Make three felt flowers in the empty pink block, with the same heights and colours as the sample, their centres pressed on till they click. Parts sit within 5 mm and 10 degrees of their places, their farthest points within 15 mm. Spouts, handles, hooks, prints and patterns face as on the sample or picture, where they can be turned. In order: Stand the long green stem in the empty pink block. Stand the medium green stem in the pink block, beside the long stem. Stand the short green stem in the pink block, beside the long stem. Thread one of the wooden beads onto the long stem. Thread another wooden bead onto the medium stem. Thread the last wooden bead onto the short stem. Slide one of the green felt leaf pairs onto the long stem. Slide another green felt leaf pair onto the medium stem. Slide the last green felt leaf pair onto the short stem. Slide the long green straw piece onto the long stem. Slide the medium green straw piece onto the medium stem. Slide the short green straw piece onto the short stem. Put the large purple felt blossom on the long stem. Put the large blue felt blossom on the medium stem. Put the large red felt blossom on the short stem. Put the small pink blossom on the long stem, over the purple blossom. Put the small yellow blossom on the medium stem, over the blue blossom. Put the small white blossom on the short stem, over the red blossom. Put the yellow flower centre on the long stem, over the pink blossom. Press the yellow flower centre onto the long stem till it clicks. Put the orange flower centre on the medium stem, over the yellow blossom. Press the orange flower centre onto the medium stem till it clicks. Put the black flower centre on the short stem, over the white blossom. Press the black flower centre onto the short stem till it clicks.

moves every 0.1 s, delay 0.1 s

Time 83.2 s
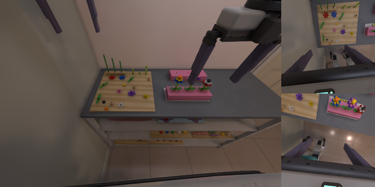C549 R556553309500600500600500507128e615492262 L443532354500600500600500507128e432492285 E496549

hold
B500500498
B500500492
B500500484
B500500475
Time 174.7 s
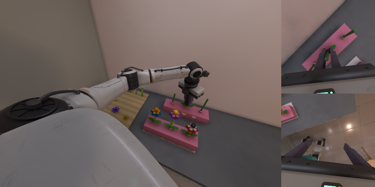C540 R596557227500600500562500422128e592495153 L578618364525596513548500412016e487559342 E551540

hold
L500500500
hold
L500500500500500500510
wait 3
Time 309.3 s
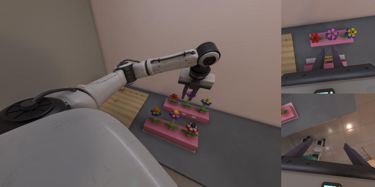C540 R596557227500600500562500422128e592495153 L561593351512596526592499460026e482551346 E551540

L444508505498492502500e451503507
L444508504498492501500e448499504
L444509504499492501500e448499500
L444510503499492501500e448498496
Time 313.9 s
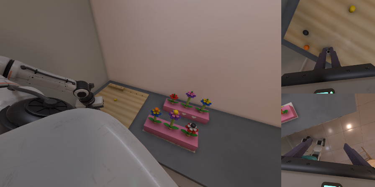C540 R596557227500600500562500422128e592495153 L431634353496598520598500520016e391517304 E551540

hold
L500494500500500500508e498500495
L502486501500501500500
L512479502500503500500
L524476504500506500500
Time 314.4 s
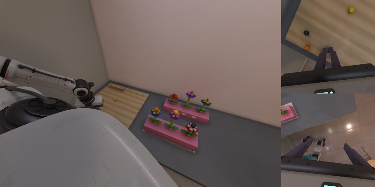C540 R596557227500600500562500422128e592495153 L431631353496598520598500520016e391516302 E551540

L536474507500508500500
L544475508500511500500
L547477509500513500500
L549478509500514500500e508519526
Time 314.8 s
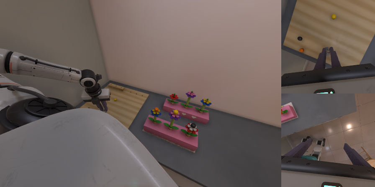C540 R596557227500600500562500422128e592495153 L445620356498598521600500508017e392517306 E551540

L550479510500515499500
L551481510500516499500
L551482510500517500500
L551482510500517500500
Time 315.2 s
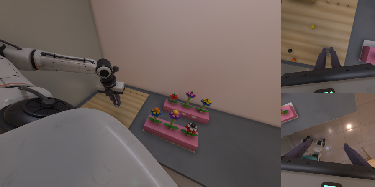C540 R596557227500600500562500422128e592495153 L467611360503598520599500485016e398525319 E551540

L551483510500518500500
L551483509501518500500
L552484509501518499500
L552484509501518499500
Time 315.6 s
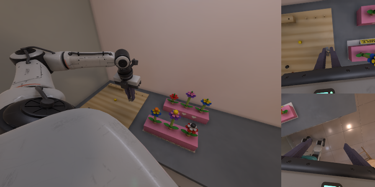C540 R596557227500600500562500422128e592495153 L489603364508598518591500459016e411537334 E551540

L551484509500518500500
L551485508500518500500e548518521
L552485508501517500500e549512517
L552485508501516500500e551507514
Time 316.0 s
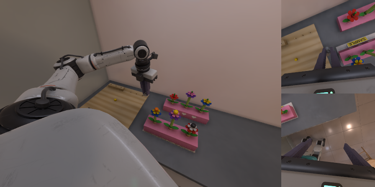C540 R596557227500600500562500422128e592495153 L512596367513598515577500436016e431548345 E551540

L552486508501515499500
L552486508501514499500
L551487507501513499500
L549488507501511500500
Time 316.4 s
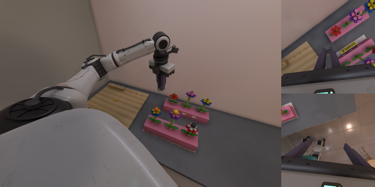C540 R596556227500600500562500422128e592495153 L535590371516598512560500420016e454549350 E551540

L542489507501508499500
L534492506501506499500
L523496504501504499500
L515499503
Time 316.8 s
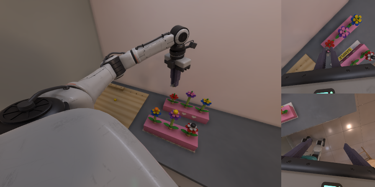C540 R596557227500600500562500422128e591495153 L553585373518598510548500412016e473547349 E551540

L507500501500501500500
hold
hold
hold
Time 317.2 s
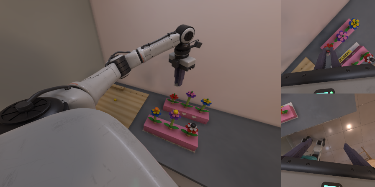C540 R596557227500600500562500422128e592495153 L557585374518598510546501411016e478546348 E551540

hold
L500507500500499499500
L500515500
L500523500500499500500
L501527500500499500500
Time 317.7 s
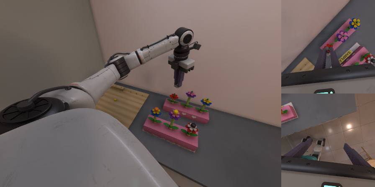C540 R596557227500600500562500422128e592495153 L557588374519598510547500412016e476548348 E551540

L501526500
L500520500
L500514500
L500510500
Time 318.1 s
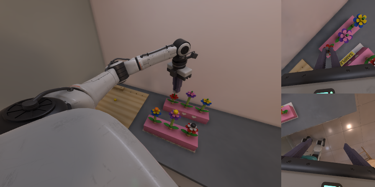C540 R596557227500600500562500422128e592495153 L557598374518598510548500412016e475552348 E551540

L500510500
L500511500e497501500
L500511500
L500508500
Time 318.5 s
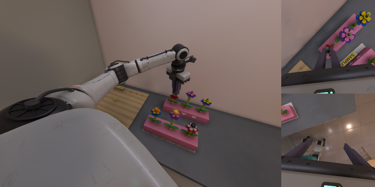C540 R596557227500600500562500422128e592495153 L557604374518598510548500412016e474554348 E551540

L500505499
hold
L500500500
hold
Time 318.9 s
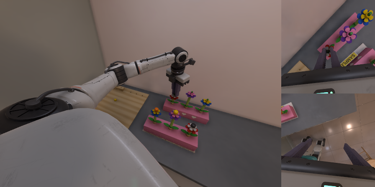C540 R596557227500600500562500422128e592495153 L557606374519598510548500412016e474555347 E551540

hold
L500500500500500500510
L500500500500500500509
hold
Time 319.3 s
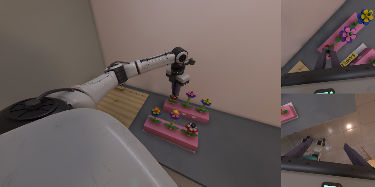C540 R596557227500600500562500422128e592495153 L557606374518598510548500412020e474555347 E551540

hold
hold
L497496498
L492491495
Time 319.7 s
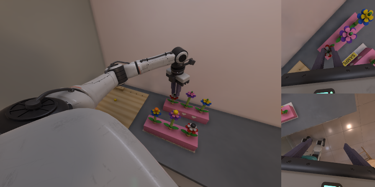C540 R596557227500600500562500422128e592495153 L557606374518598510548500412025e474555347 E551540

L484486495500499500500
L477483495500497500508
L466487499499494500500
L455493506499492500500
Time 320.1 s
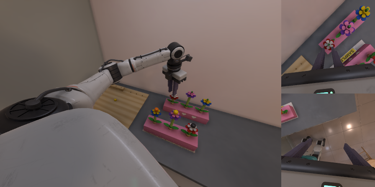C540 R596557227500600500562500422128e592495153 L549599371518598511550500414026e467554349 E551540

L448499511500490500500
L446503512500487500500
L446506512499486501500
L446508512499485501500
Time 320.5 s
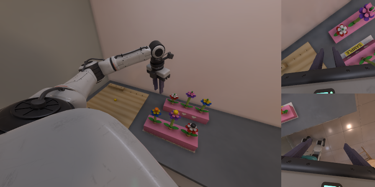C540 R596557227500600500562500422128e592495153 L527599376517598514564500424033e448553349 E551540

L446509513499484500500
L446511513499483500500
L446512513500483500500
L447513512500483501500
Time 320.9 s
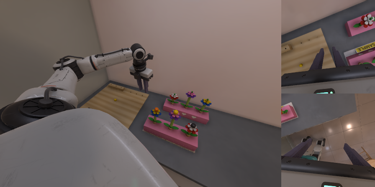C540 R596557227500600500562500422128e592495153 L503604382513598517581499442033e427548344 E551540

L447514512500483501500
L448516512500483500500
L448517512500484500500
L448518512499485500500e480482483
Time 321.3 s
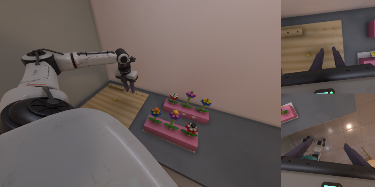C540 R596557227500600500562500422128e592495153 L480610387508598520593500464033e412539335 E551540

L449520511499486500500e483486484
L452521511500488500500
L459522509500491501500
L468522506500493501500
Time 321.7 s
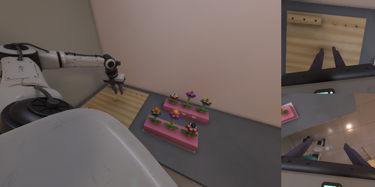C540 R596557227500600500562500422128e592495153 L459619392504598520599499483033e405531328 E551540

L480518504500495500500
L489513502500497500500
L496507501
hold
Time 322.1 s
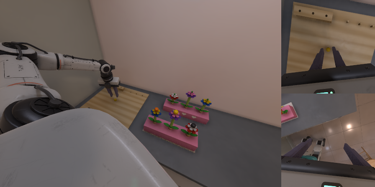C540 R596557227500600500562500422128e592495153 L451626393503598520599499490033e404530327 E551540

hold
hold
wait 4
L500506500501500500500
L500513500
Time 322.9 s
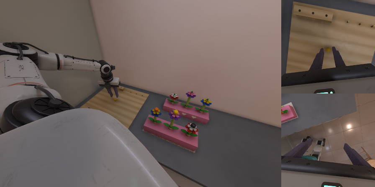C540 R596557227500600500562500422128e592495153 L451626393503598520599500490033e404530327 E551540

L500517500
L499517501
L500513501
L500508500
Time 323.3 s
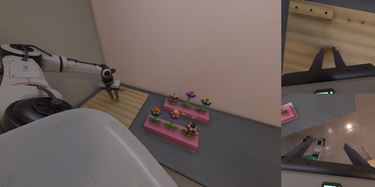C540 R596557227500600500562500422128e592495153 L451633393503598521599500490033e405532329 E551540

L500504500
hold
L500500500500500501500
L500500500500500501467
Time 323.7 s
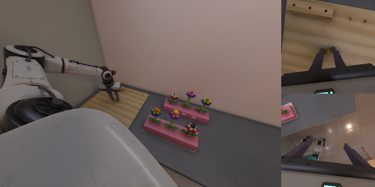C540 R596557227500600500562500422128e592495153 L451635394503598521599500490033e406533330 E551540

L500500500
hold
hold
hold
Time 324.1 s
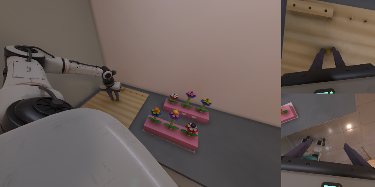C540 R596557227500600500562500422128e592495153 L451635394502598521599500490033e406533330 E551540

hold
hold
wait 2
L500493500
L503485499
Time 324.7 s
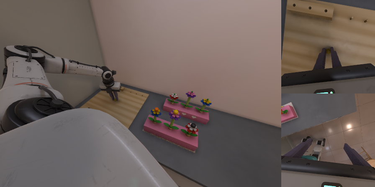C540 R596557227500600500562500422128e592495153 L451635394502598521599500490019e406533330 E551540

L513477497500502500500
L525473494500504500500
L536471492500506500500
L544471489500507500500
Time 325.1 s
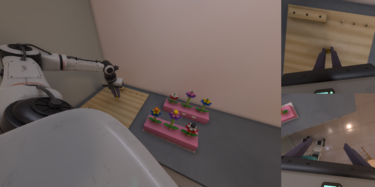C540 R596557227500600500562500422128e592495153 L458624392503598521599500486019e405532329 E551540

L548472489500507500500
L549473489499508500500
L549474489499509500500
L549475488500510499500
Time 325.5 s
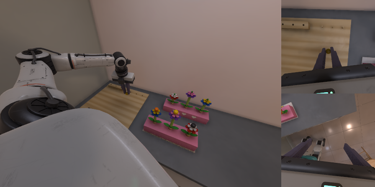C540 R596557227500600500562500422128e592495153 L479612387505598520597501474019e410537334 E551540

L549477488500510499500
L550477488500511500500
L551477489500511500500e540515519
L551478489500511500500
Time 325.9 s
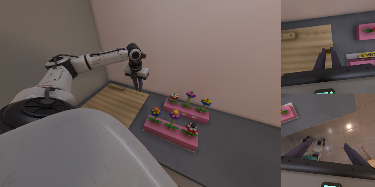C540 R596557227500600500562500422128e592495153 L501602382509598519591500459019e423546342 E551540

L551479488501511500500
L551480488501511500500
L551479489500510500500
L552480488500510499500
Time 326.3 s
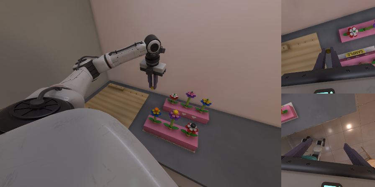C540 R596557227500600500562500422128e592495153 L523592377511598518583501445019e443550348 E551540

L552481488500510499500
L552482487500510500500
L552483488501510500500
L552484488501509499500e547485494
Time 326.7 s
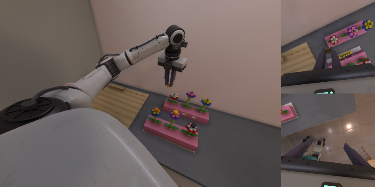C540 R596557227500600500562500422128e592495153 L546584371513598515574500433019e466549350 E551540

L552485488501508499500
L551487488500507499500
L545492490500505499500
L536498492501504499500
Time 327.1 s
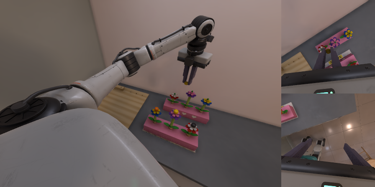C540 R596556227500600500562500422128e591494153 L568577366515598513566500425019e487542345 E551540

L524503495
L513506498
L505505499500501499500
hold
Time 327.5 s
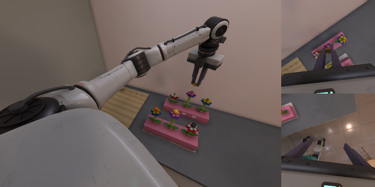C540 R596556227500600500562500422128e591494153 L577579364516598514563501423019e497540340 E551540

L499500500500500500500
hold
L500501500
L500508500
L500515501
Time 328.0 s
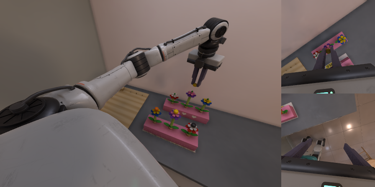C540 R596556227500600500562500422128e591494153 L577579364517598514563500422019e497540340 E551540

L500519501
L501519500
L501515500
L500511500
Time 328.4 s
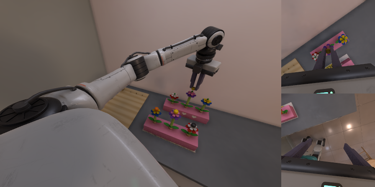C540 R596556227500600500562500422128e591494153 L577586364516598514563500422019e496544341 E551540

L500508500
L500507500499500501500
L500504500
hold
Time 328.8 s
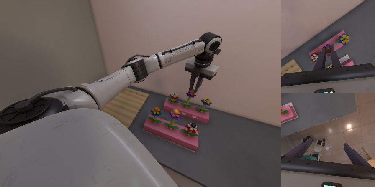C540 R596556227500600500562500422128e592494153 L577590364516598514563500422019e496546341 E551540

hold
L500503500500500500500
hold
hold
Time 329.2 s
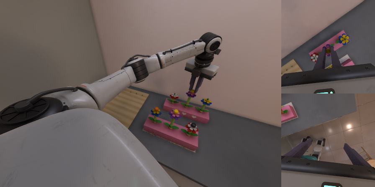C540 R596556227500600500562500422128e592494153 L577590364516598514563500422019e496546341 E551540

L499503500500500500510
L499503500500500500507
hold
hold
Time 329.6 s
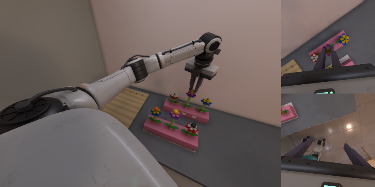C540 R596556227500600500562500422128e592494153 L577590364517598514563500422019e495546341 E551540

hold
hold
L500497500
L501491500
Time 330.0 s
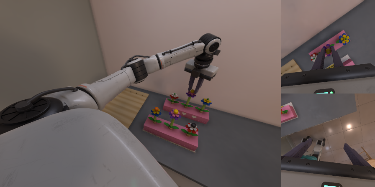C540 R596556227500600500562500422128e591494153 L577591364516598514563500422026e495547341 E551540

L502485500
L503488500
L503494501
hold
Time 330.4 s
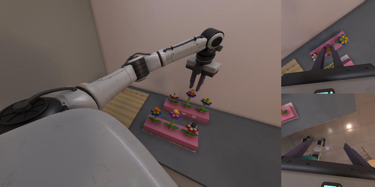C540 R596556227500600500562500422128e591494153 L578586364516598514563500422026e497544340 E551540

hold
L500500501500500500474
hold
L500500500
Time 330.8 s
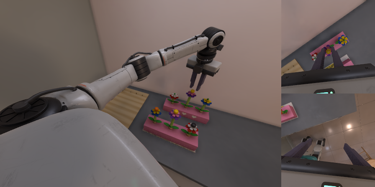C540 R596556227500600500562500422128e591494153 L578586364516598514563500422026e497544340 E551540

hold
hold
hold
L500501500
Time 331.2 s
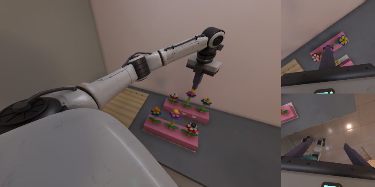C540 R596556227500600500562500422128e591494153 L578586364516598514563500422000e497544340 E551540

L500505500
L500509500
L499511501500500501500
L498513502499500502500
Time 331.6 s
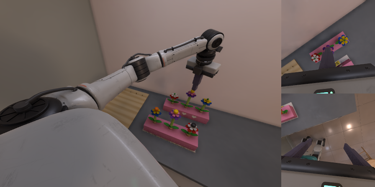C540 R596556227500600500562500422128e592494153 L578587364517598514563500422000e497545340 E551540

L498518502
L498522503499499503500
L497526503499499504500
L497530503
